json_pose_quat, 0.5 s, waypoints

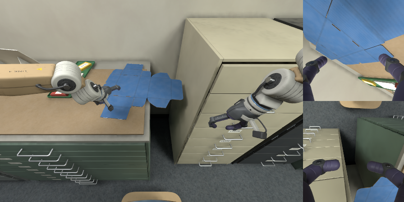R 345 -264 147, 12 21 -97, 0 98 21, 42, tips 0 -30 130, 0 29 131. L 563 218 114, 70 -1 -72, -45 78 -44, 91, tips 0 53 146, 0 -55 147. Base. Head 0 46. Camera 98 -1 552, 69 0 -72, 0 -100 0
{"right": {"position": [0.345, -0.264, 0.147], "rotation": [0.060, 0.006, 0.993, 0.104], "gripper": 0.042, "thumb": [0.000, -0.030, 0.130], "index": [0.000, 0.029, 0.131]}, "left": {"position": [0.563, 0.218, 0.114], "rotation": [0.353, -0.308, 0.874, -0.128], "gripper": 0.091, "thumb": [0.000, 0.053, 0.146], "index": [0.000, -0.055, 0.147]}, "base": [0.000, 0.000, 0.000], "head": [-0.001, 0.800]}

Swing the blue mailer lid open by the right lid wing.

{"right": {"position": [0.345, -0.264, 0.146]}, "left": {"position": [0.554, 0.144, 0.105], "rotation": [0.377, -0.417, 0.802, -0.204], "gripper": 0.070, "thumb": [0.000, 0.043, 0.144], "index": [0.000, -0.043, 0.145]}, "head": [-0.004, 0.798]}
